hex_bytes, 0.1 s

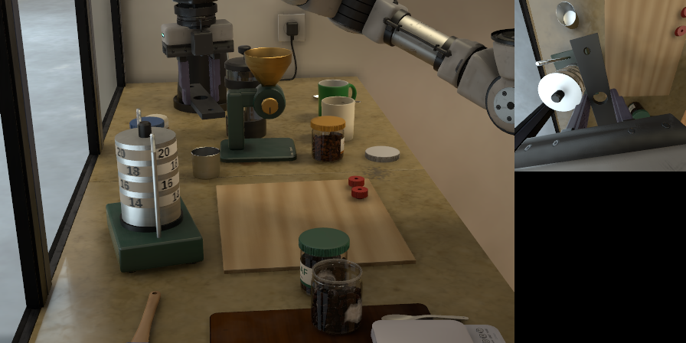R -102 355 1316, 1 100 1, 96 -1 27, 37. Base. Camera 620, -1 35 94, 100 2 0

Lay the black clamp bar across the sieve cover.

80B729802800800800C0C800800800
